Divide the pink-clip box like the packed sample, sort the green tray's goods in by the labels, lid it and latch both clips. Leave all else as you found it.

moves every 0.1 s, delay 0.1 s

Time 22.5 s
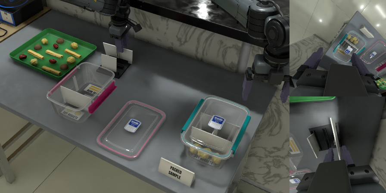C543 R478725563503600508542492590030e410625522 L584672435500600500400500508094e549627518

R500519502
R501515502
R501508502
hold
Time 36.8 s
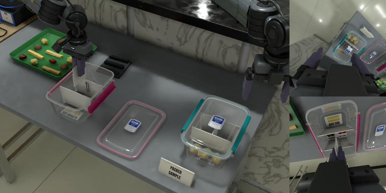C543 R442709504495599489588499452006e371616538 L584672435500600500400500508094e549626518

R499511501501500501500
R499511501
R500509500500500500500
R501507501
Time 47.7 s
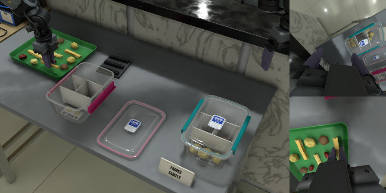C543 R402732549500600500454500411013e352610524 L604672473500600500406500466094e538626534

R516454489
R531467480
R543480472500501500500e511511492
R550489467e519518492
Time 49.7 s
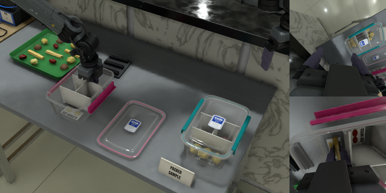C543 R449742519500600500453500412020e383626523 L604672473500600500406500466094e538626534

hold
hold
hold
R500493500
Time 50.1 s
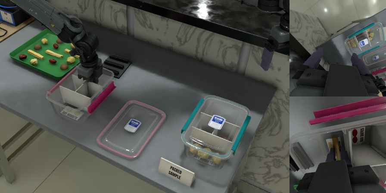C543 R449742519500600500453500412020e383626523 L604672473500600500406500466094e538626534

R500484500
R500472500
R500462500
R500456500
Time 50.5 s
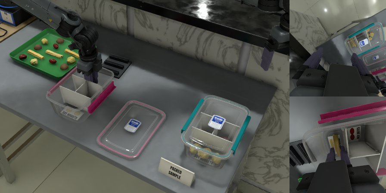C543 R449732519500600500453500412020e378624523 L604672473500600500406500466094e538626534

R498457503500500500504
R492466517500501500500
R484478533500502500508
R479490544500502500500
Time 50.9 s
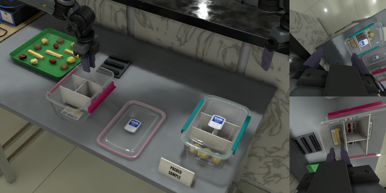C543 R447716523500600500452500412028e369621521 L604672473500600500406500466094e538626534

R477499548500502500503e491495503
R476504550500502500500e494496508
R475505550500502500500e496495514
R476507550500503500500e498494519
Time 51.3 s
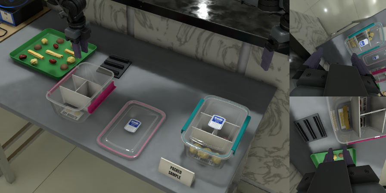C543 R436715545500600500449500414031e364618522 L604672473500600500406500466094e538626534

R477508550e500494521
R477510549500502500500e502495522
R477512548500502500500
R480517542500502500500
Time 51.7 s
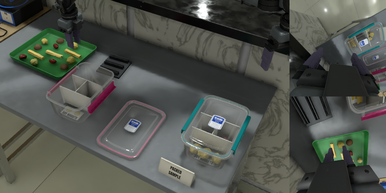C543 R426720566500600500446500416031e364616531 L604672473500600500406500466094e538626534

R484522534501502500500
R491521519
R496516507
R499509502
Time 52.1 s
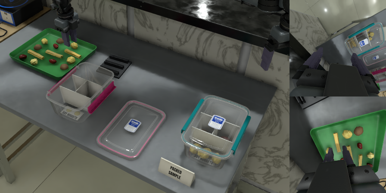C543 R420728578500600500444500417031e368615540 L604672473500600500406500466094e538626534

hold
hold
hold
R501507499500501500497
R502515500500502500500
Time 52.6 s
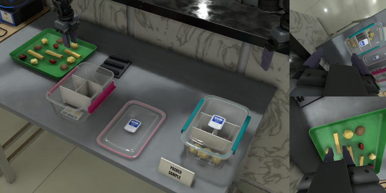C543 R420730579500600500444501417031e369615540 L604672473500600500406500466094e538626534

R502521500
R501524501500501500500
R500522500
R500516500500500500497
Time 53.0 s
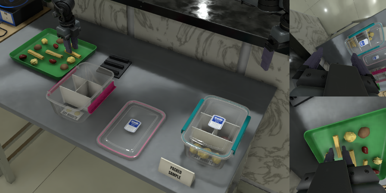C543 R420738579500600500442500418028e376617542 L604672473500600500406500466094e538626534

R500509499
R500503500500500500497
hold
R500499500500500500497
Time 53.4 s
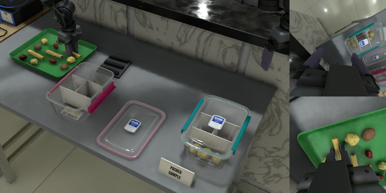C543 R420743579500600500442500418022e380618543 L604672473500600500406500466094e538626534

hold
R500500500500500500497
hold
R500500500500500500497
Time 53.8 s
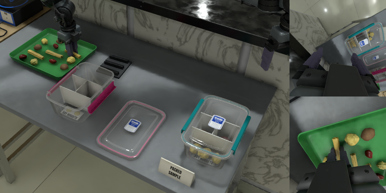C543 R420743579500600500442500418017e380618543 L604672473500600500406500466094e538626534

hold
hold
R500500500500500500497
hold
hold
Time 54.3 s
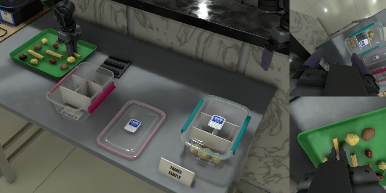C543 R420743579500600500442500418014e380618543 L604672473500600500406500466094e538626534

R500492500
R500481500e484497494
R499466500
R501455497
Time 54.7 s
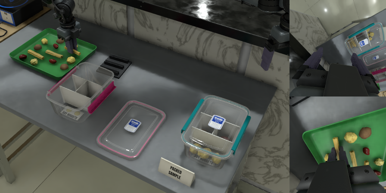C543 R420737579500600500442500418013e376618542 L604672473500600500406500466094e538626534

R506453488500499500500
R513458476500498500500
R521470461499498500500e490503479
R527483452499497501500e499508475
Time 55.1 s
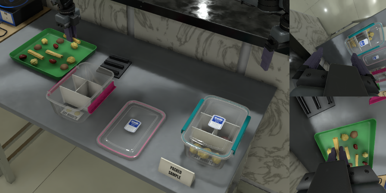C543 R424717571500600501444501417013e364614537 L604672473500600500406500466094e538626534

R530491446500497500500e503510475
R529493446500497500500
R528495446500496500500
R530496447500497500500
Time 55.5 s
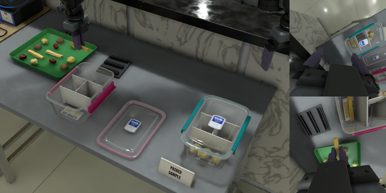C543 R437713548500600500448500415013e364618526 L604672473500600500406500466094e538626534

R530498446499497500500
R527501450499497500500
R520515463500498500500
R512530477500499500500
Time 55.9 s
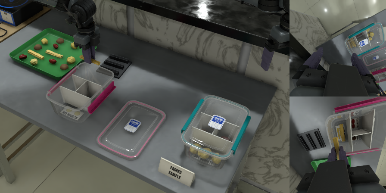C543 R449713526500600500452500413013e369621520 L604672473500600500406500466094e538626534

R505537491
R501538498
R499537501
R500533501500500499504
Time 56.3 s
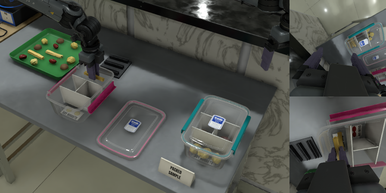C543 R451730522499600500452500412013e377624524 L604672473500600500406500466094e538626534

R500525500
R500517500500500500507
R500509499
hold
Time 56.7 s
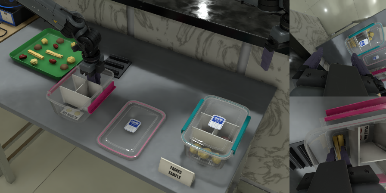C543 R451740522500600500452500412020e383625525 L604672473500600500406500466094e538626534

hold
hold
R500492501
R500482500
